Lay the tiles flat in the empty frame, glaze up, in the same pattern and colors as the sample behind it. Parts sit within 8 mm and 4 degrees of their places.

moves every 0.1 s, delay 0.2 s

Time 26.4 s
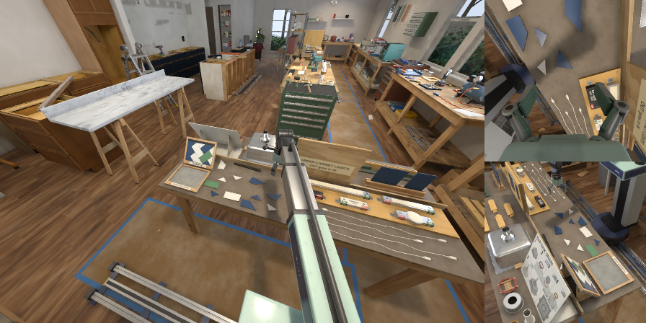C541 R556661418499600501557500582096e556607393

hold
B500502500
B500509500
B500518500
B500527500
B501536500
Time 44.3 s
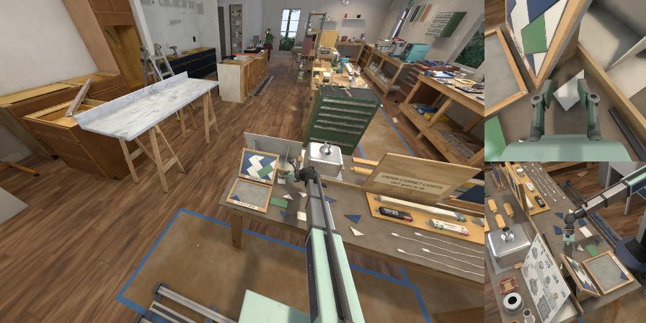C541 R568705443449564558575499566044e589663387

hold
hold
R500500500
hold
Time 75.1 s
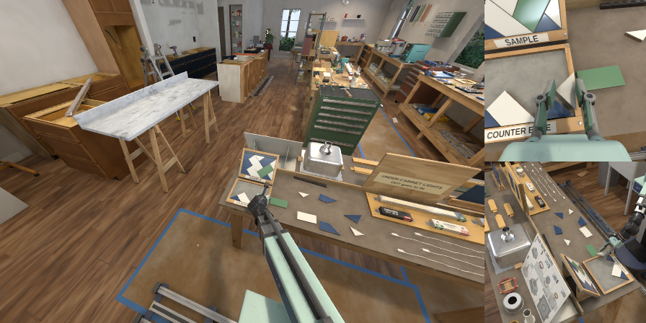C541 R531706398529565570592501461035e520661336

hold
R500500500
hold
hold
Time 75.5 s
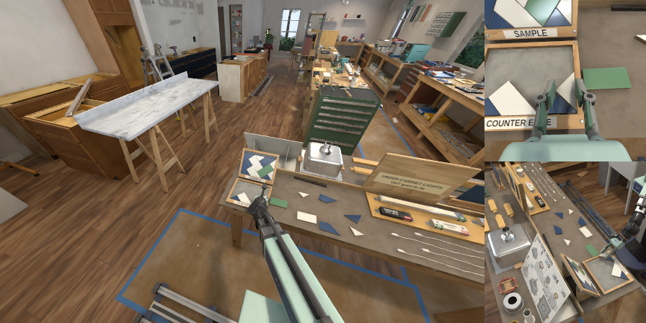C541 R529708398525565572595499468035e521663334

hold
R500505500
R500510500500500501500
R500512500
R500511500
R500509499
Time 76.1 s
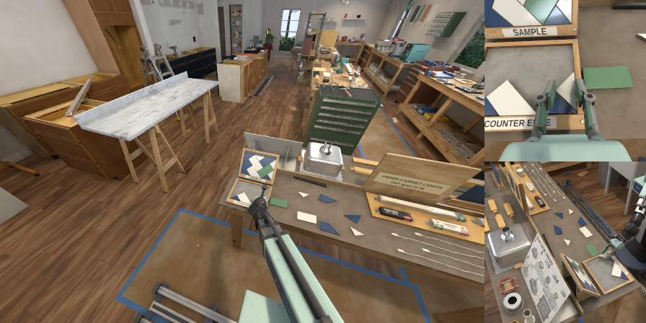C541 R529709398525565572595500468035e521664334

R500508499
R500506497
R500505496
R500503496
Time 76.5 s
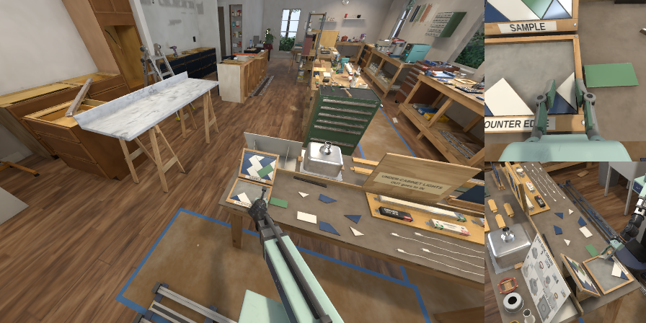C541 R529712398524565572595500468035e521666334

hold
hold
R500500499
hold
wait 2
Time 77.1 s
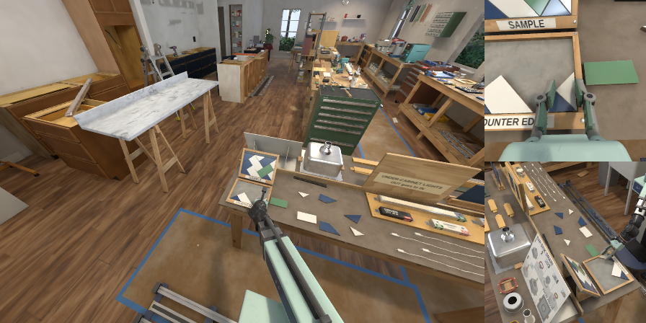C541 R529713396524565572595500468035e521667333

R500500500501500500510
R500500500501500500509
hold
R500500500500500500500
hold
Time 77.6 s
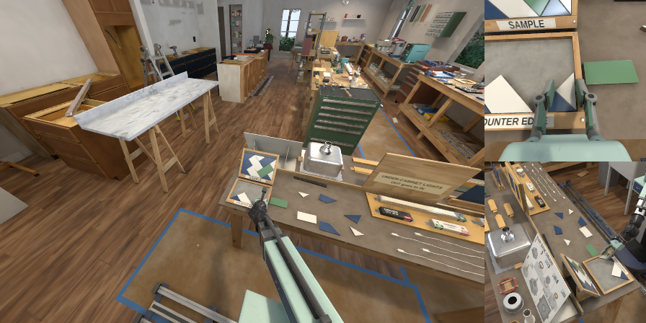C541 R529713396524565572595500468039e521667333

hold
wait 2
R501493500501502500521
R504485501501504501500
R515477502502510502500
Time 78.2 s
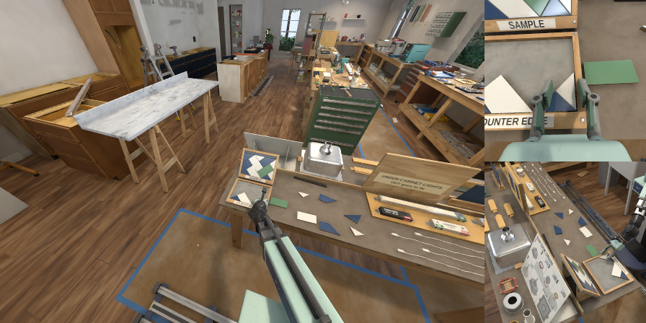C541 R529713396524564573595500468044e521667333

R530473503501516503500
R549477505500524503500
R563483506499531504500
R573491506499535503500
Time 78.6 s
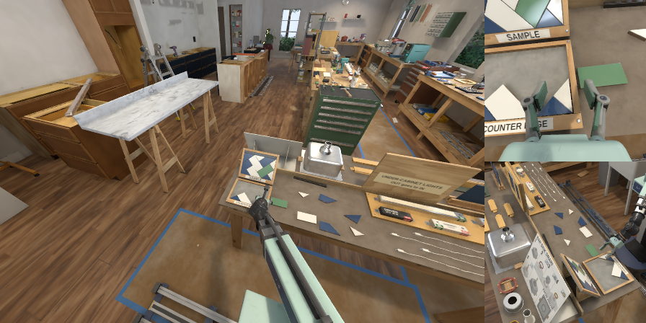C541 R533707397530564571591503460065e522663334

R577496506498537503500
R578499506498537502500
R578501506498538502500
R577501506498538501500
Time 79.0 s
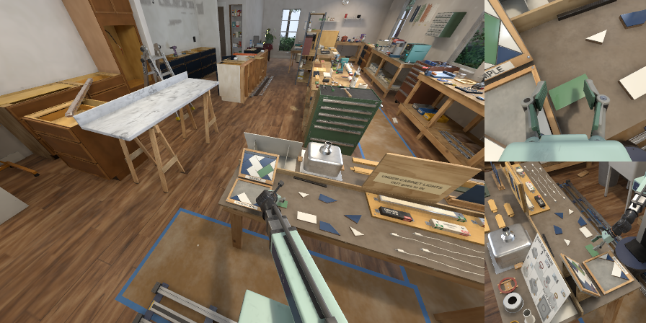C541 R555703399550567556571505430065e530658343

R576501506499538500500
R576501506499538499500
R575501506499538499500
R575501506498538498500
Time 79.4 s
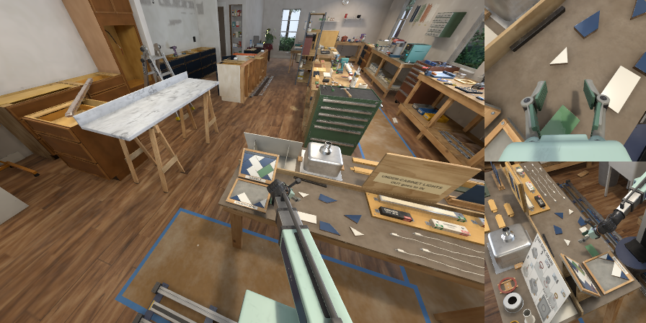C541 R580703401566569529536505407065e543658360

R574501506498538498500
R573502506498538497500
R571503506498536496500
R563504505497532496500
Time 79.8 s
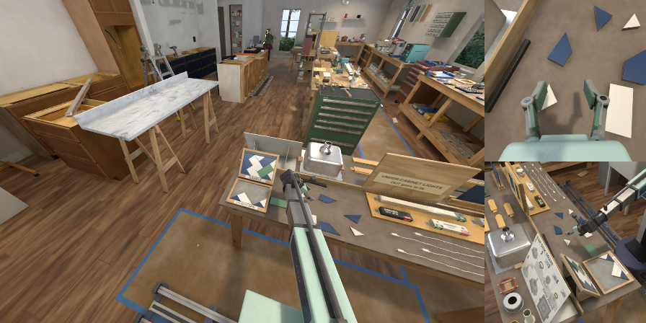C541 R601704402573569502500504400065e560659379

R553506504497527497500
R538508503497521497500
R526510502497515498500
R514508501
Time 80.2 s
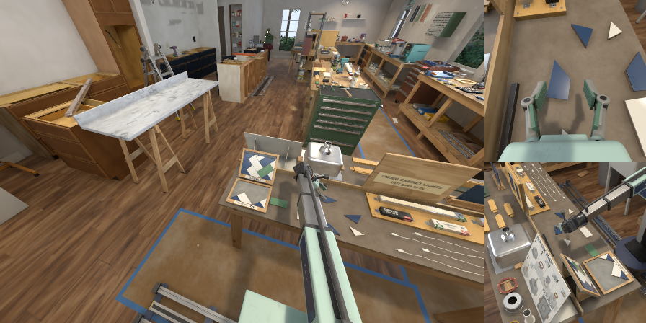C541 R624705404570566472461502408065e581663398

hold
hold
hold
hold
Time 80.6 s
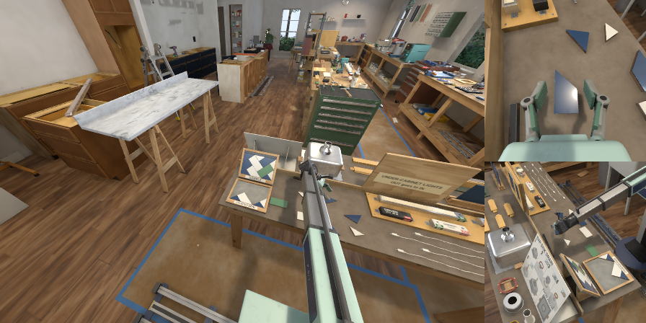C541 R633707405565563458446500416065e589666405

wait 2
R500506500
R500513500
R501519500
R501521500
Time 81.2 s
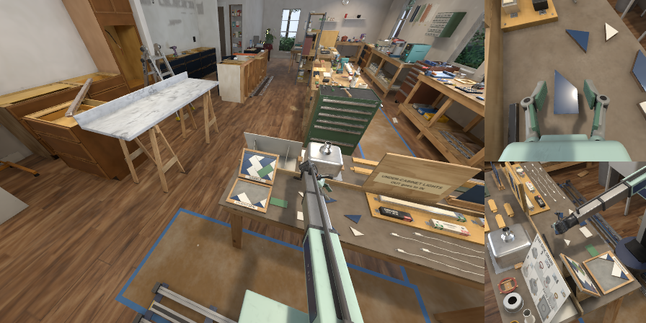C541 R633708405565563458446500416065e589666405

R500519500500501500500
R500515501
R500510501
hold
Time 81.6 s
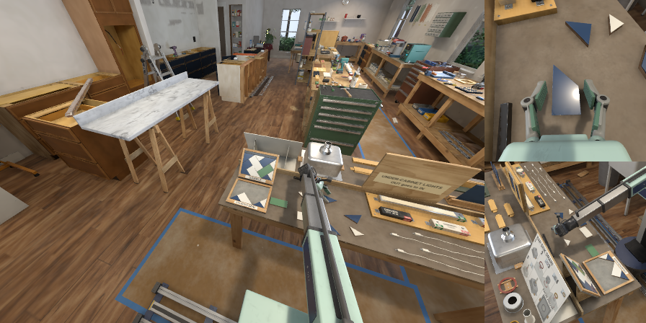C541 R633715405565563458446500416065e590672405

hold
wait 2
R500500500500500500460
R500500500500500500460
R500500500500500500460
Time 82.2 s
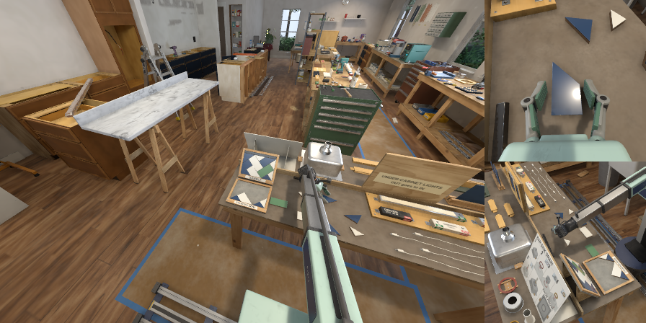C541 R633717405565563458445500416065e590674405

R500500500500500500460
R500500500500500500490
R500500500500500500490
R500500500500500500490
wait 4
R500493500501501499500
R498484500504502500500
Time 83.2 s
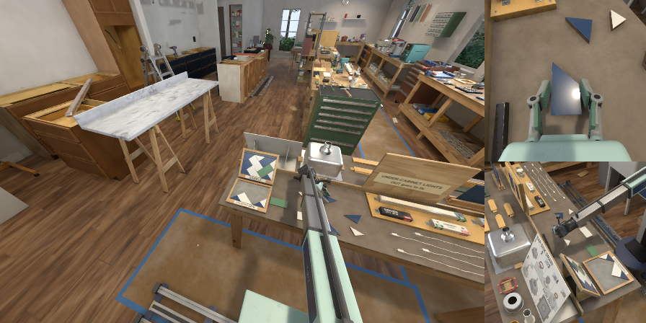C541 R633717405565563458445500416052e590674406

R494473500510506500500
R486467501516511502500
R471465503522516504500
R454468505526520506500
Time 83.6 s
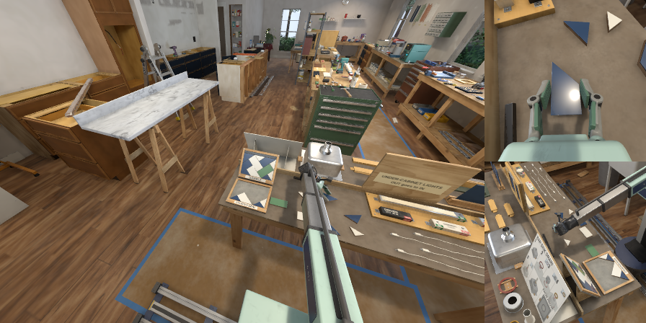C541 R632711405563566459442505418052e590670405

R438476507527523508500
R429484508526525510500
R423491508524528512500
R420495509522529514500
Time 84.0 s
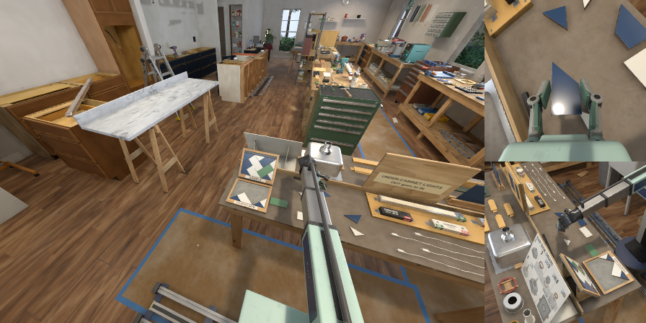C541 R617702407550580468425522437052e584654401

R418497508518531516500
R417498509516532517500
R416499509512533518500
R415500509509534519500
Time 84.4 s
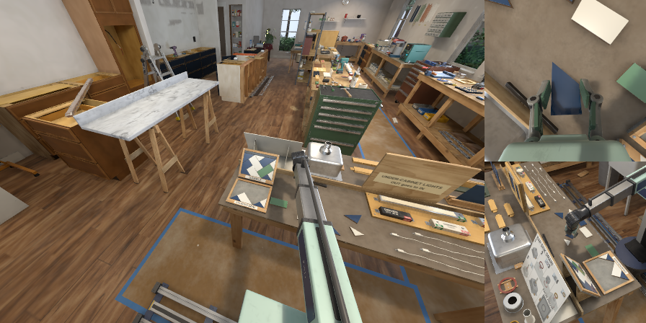C541 R591700409528593476407520471052e572645399

R415500509505534519500
R414500509501534520500
R414501509497534520500
R414502509494534520500
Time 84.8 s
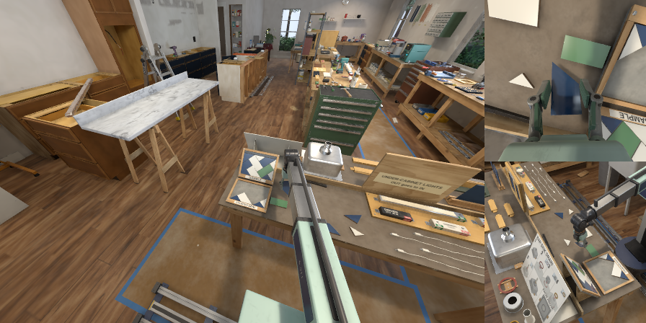C541 R563699412500598481400502509052e562642398

R415502509490533520500
R415503508486532519500
R417504508483530518500
R417505508480529518500
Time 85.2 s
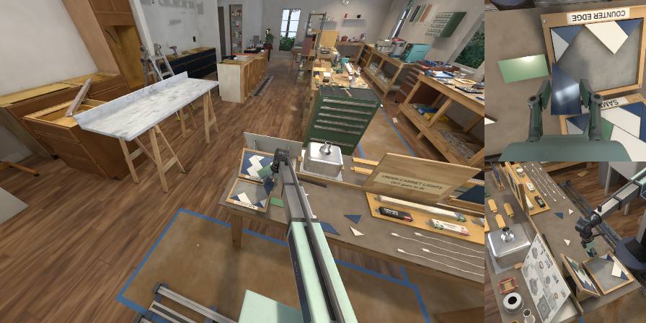C541 R539700415475595480410485542052e552644401

R420506508477527517500
R423508508475525515500
R432512507475521513500
R444515506478517510500
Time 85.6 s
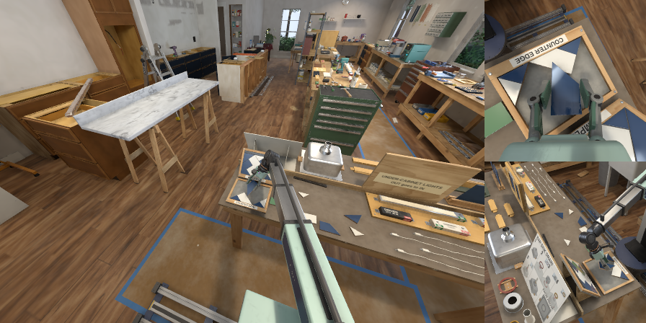C541 R512701417450582474433481572052e541651407

R461516504482513508500
R476515502487509505500
R489510501492505503500
hold
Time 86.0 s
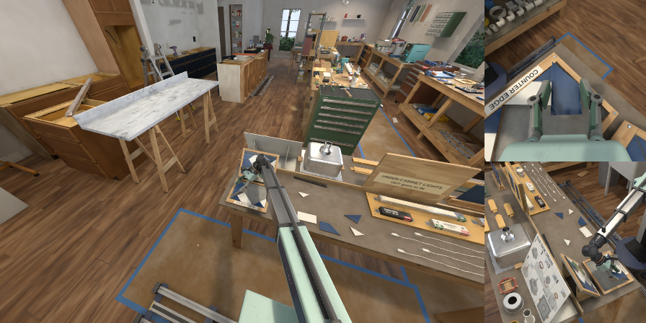C541 R491706419433566467453496588052e531662413

hold
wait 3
R500500500
hold
hold
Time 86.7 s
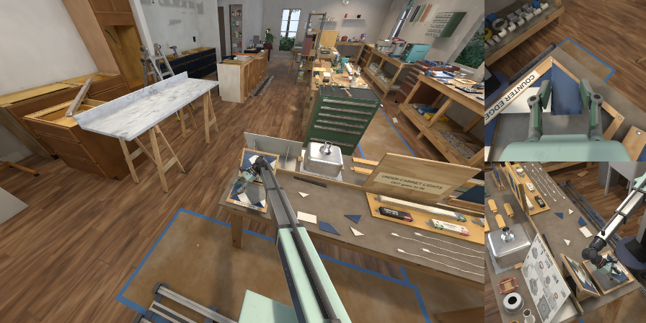C541 R489708419431563466455500590052e531666415

R500505500
R500509501500501500500
R500511501
R501509501
R501508500
R500507500
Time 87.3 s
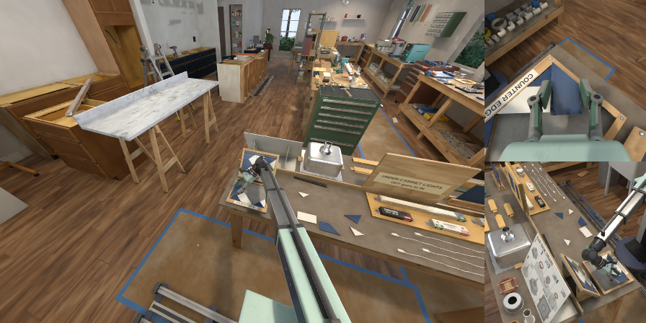C541 R489710419431563466456500590052e531668415

R499507499
R499505499
R498504497
R497502496
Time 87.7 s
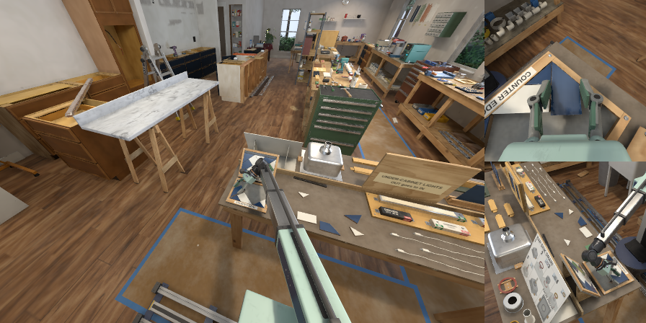C541 R489712419430563466456500590052e531671414

hold
hold
hold
hold
